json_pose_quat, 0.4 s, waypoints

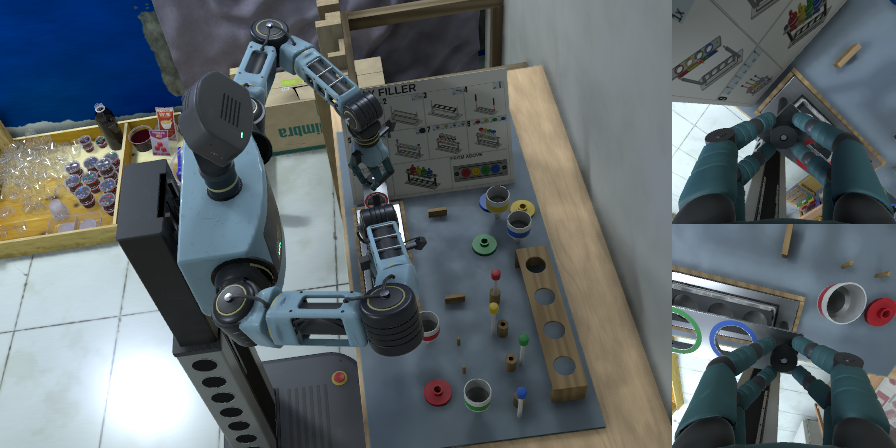R 327 -41 157, -1 0 -100, 23 -97 0, 16, tips 19 -16 131, 19 16 131, -19 16 131, -19 -16 131. L 328 269 156, 0 -1 -100, 67 -74 1, 16, tips 19 16 131, 19 -16 131, -19 -16 131, -19 17 131. Base. Camera 335 -988 1601, -6 62 -79, 99 -8 -14
{"right": {"position": [0.327, -0.041, 0.157], "rotation": [0.000, 0.994, 0.114, -0.003], "gripper": 0.016, "thumb": [0.019, -0.016, 0.131], "index": [0.019, 0.016, 0.131], "middle": [-0.019, 0.016, 0.131], "ring": [-0.019, -0.016, 0.131]}, "left": {"position": [0.328, 0.269, 0.156], "rotation": [0.004, 0.934, 0.358, 0.001], "gripper": 0.016, "thumb": [0.019, 0.016, 0.131], "index": [0.019, -0.016, 0.131], "middle": [-0.019, -0.016, 0.131], "ring": [-0.019, 0.017, 0.131]}, "base": [0.000, 0.000, 0.000]}

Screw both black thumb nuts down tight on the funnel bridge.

{"right": {"position": [0.327, -0.041, 0.158], "rotation": [0.000, 0.794, 0.607, -0.004], "middle": [-0.019, 0.017, 0.131], "ring": [-0.019, -0.017, 0.131]}, "left": {"position": [0.328, 0.269, 0.157], "rotation": [0.003, 0.618, 0.786, 0.001]}}
